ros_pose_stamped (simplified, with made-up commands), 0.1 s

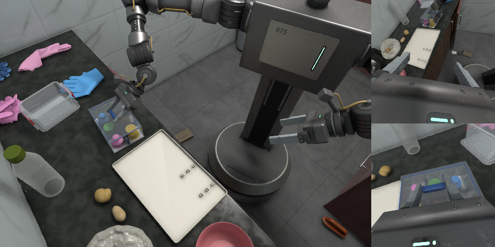R 540 -518 94, 75 -34 -56, -41 -91 0, 56. L 434 61 283, 18 -78 -59, -92 7 -38, 110. Camera 896 26 848, -50 -30 -81, -51 86 0
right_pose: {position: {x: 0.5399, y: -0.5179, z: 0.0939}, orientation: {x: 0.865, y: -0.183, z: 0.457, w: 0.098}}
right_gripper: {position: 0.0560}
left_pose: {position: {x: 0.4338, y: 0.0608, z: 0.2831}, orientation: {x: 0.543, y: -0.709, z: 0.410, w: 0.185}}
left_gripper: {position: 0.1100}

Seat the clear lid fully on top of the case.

right_pose: {position: {x: 0.5403, y: -0.5167, z: 0.0917}, orientation: {x: 0.865, y: -0.183, z: 0.458, w: 0.098}}
right_gripper: {position: 0.0432}
left_pose: {position: {x: 0.4335, y: 0.0609, z: 0.2833}, orientation: {x: 0.543, y: -0.709, z: 0.411, w: 0.185}}
